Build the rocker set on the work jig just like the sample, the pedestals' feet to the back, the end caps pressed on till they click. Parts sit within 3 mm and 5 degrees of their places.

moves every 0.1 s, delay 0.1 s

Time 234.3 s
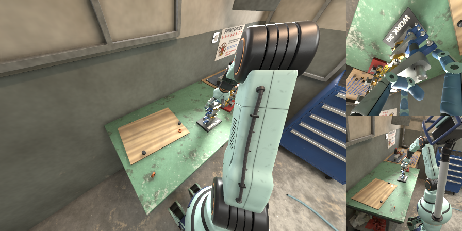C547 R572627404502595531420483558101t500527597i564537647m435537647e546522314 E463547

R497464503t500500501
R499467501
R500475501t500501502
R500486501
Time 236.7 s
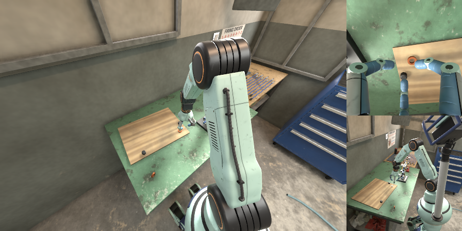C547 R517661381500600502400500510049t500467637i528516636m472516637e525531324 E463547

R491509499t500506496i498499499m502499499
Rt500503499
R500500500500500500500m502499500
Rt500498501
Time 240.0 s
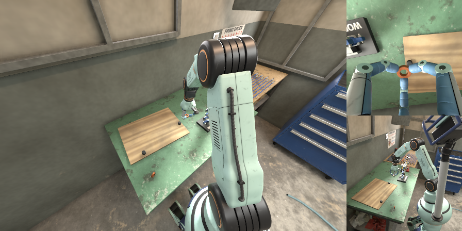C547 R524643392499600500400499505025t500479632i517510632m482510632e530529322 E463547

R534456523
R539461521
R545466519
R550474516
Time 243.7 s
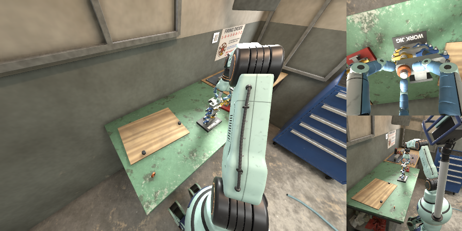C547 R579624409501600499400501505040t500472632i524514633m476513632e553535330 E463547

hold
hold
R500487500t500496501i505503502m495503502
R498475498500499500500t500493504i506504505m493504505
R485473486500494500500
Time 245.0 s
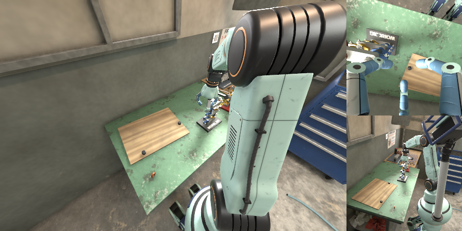C547 R546617379501600500408501461055t500465637i531518638m469518637e537516303 E463547

R460523463499483501500
R460524463500484501500
R460523463500484501500
R460524463500484501500
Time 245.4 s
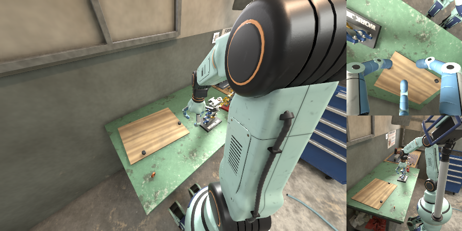C547 R528627362501600501421501439056t500464638i531518638m469518637e533513293 E463547

R461524464499484501500
R460524463499484501500
R460524463500484501500
R460524463500484501500
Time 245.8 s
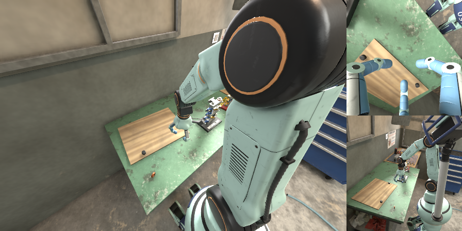C547 R510637346501600500438501421056t500464638i531518638m469518637e530512288 E463547

R460524464499484501500
R459525464499484501500
R460525464500484501500
R460524464500484501500
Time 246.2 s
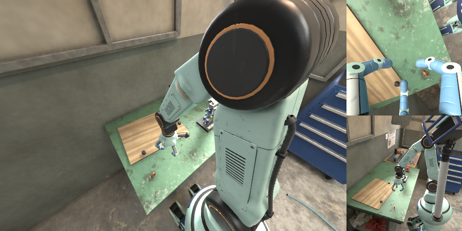C547 R492648330501600501459501409056t500464638i531518638m469518637e524514290 E463547

R460524464499484501500
R460524465499485501500
R462522468499486501500
R471517475499489501500
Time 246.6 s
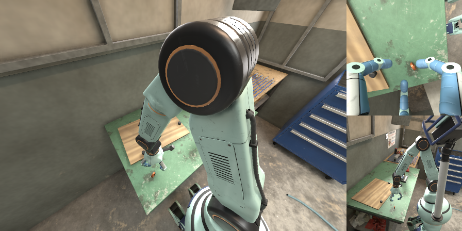C547 R475659314501600501482501402056t500464638i531518638m469518637e512518293 E463547

R480512483500493501500
R489507491500496501500
hold
hold
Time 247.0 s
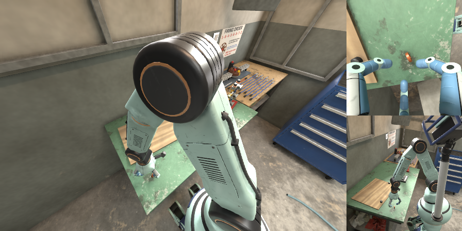C547 R468663307500600501492501400056t500464638i531518638m469518637e503522293 E463547

hold
R500510501
R500519502499500500500
R499521502
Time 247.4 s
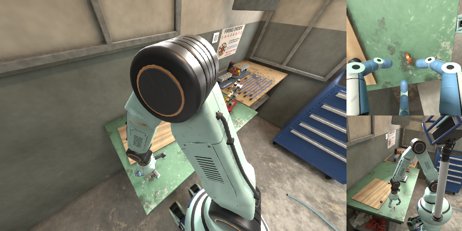C546 R468666307500600500492500400056t500464638i531518638m469518637e502523294 E463547

R499519503
R496512504
R493504505
R492500506
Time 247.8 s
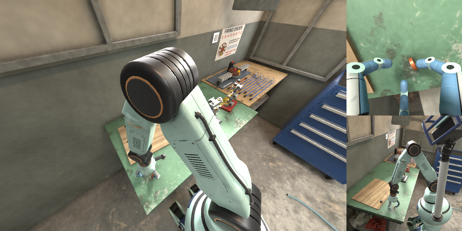C547 R466673309500600499492499400056t500464638i531518638m469518637e496528298 E463547

R493500505
R495500503
hold
hold
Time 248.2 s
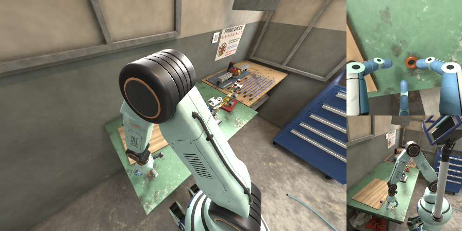C547 R464673311500600500492500400056t500464638i531518638m469518637e495529299 E463547

hold
R505502496t500505495i496497495m504498495
R511505493
R511507493m504498496
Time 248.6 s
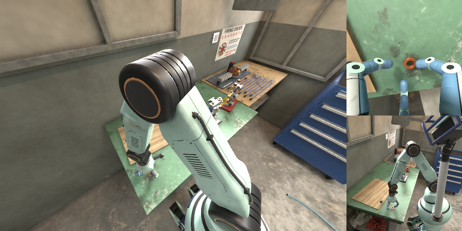C547 R465673309500600500492500400051t500466635i529517635m471517635e495529299 E463547

R508509495501500500500i497498499m504498499
R503511498t500501500
R501511499i498499500
R500507499t500499502i497499499m502499499
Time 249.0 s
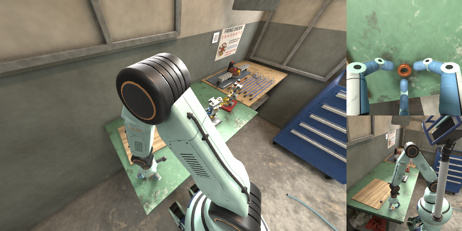C547 R468678308500600500492500400043t500469633i525514633m475514633e493531300 E463547

R500502500t500502500i494497498m505497498
Rt500504498i492495496m508496496
Rt500505498i492495496m508495496
Rt500506501i497498502m502499502
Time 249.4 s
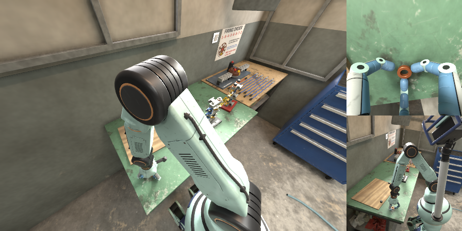C547 R468679308500600501492501400033t500472632i519511630m481511630e491532300 E463547

Rt500504501i503502503m497502503
Rt500503501
Rt500504501
Rt500505501
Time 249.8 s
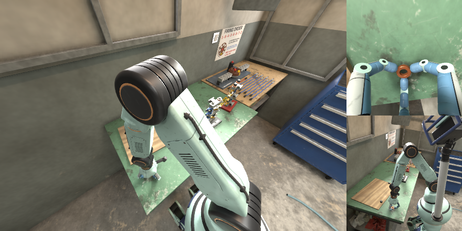C547 R468679308500600501492501400030t500477632i520511632m480512632e491532300 E463547

hold
Rt500504501
Rt500503500
Rt500503500
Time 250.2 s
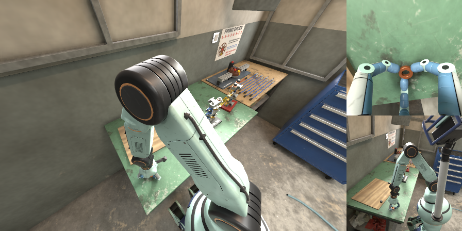C547 R468679308500600501492501400028t500482632i520512632m480512632e491532300 E463547

Rt500503500
R500497499t500500501
R500491499t500499499i497499499m502498499
R500482500t500501498i494497498m505497498
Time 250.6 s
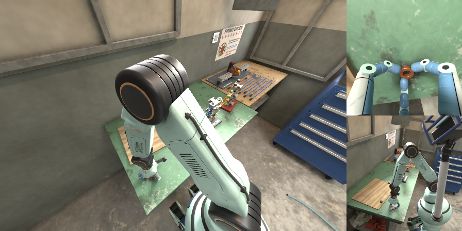C547 R468678308500600501492501400027t500484633i521512632m479512632e492532300 E463547

R503475503t500502498
R516470514499503500500t500503501i498498501m503499501
R528468527499507500500i498498502m502499502
R536468534500508500500i498498502m502499502
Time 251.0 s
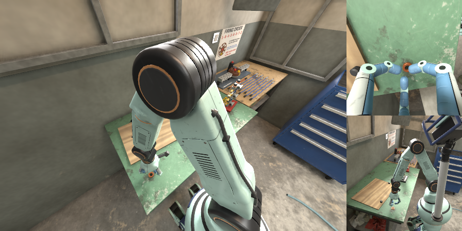C546 R473666312499600500489500401019t500485632i516509632m484510631e502524297 E463547

R539470536500509500500t500503501i496498501m503498501
R540471537500509499500t500504500i495498500m504497500
R541471539500509499500t500504500i495497500m504497500
R540471539501509499500t500505500i495497500m505497500
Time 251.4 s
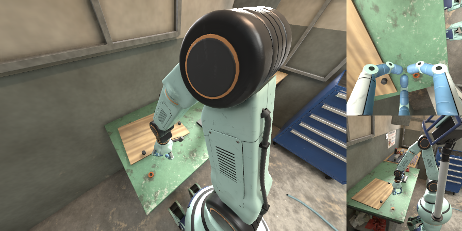C547 R490652328499600500476499403011t500489633i512507633m487508633e519516294 E463547

R540471539501510499500t500505500i495497500m505497500
R541473538500510499500t500505500i495497500m505497500
R541474540500509499500t500504500i495497500m505497500
R541475540500509498500i496497499m505497499
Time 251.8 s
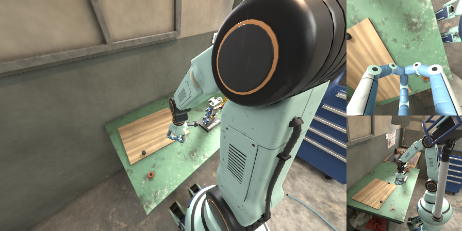C547 R510638347498600500460499408000t500494634i507504634m492505634e530513290 E463547

R542476540500510498500t500503498i496497497m503498498
R544478542501510499500t500506496i493496494m506496495
R543480542501510499500
R544480542500510498500
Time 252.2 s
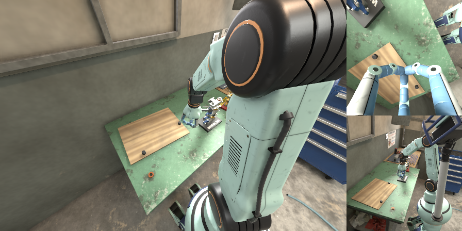C547 R527629363498600500449499414000t500494634i506504634m493504634e532513293 E463547

R545481542500510498500
R544483542500510499500
R544483542500510499500
R543483541501510499500
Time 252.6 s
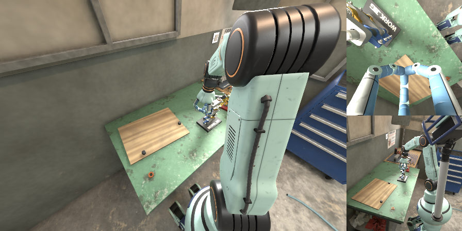C547 R546621381499600500436499423000t500494634i506504634m493504634e536517303 E463547

R540484538501509499500
R532488530500507499500
R522492521500505499500
R511496510501503500500
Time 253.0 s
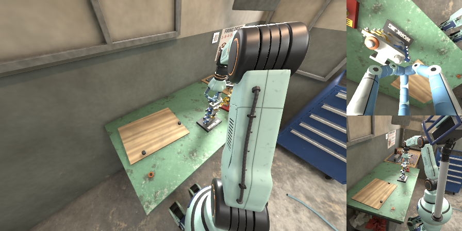C547 R562615396499600499427499431000t500494634i506504634m493504634e543523315 E463547

R503499503501501500500
R500500500
hold
R498501499
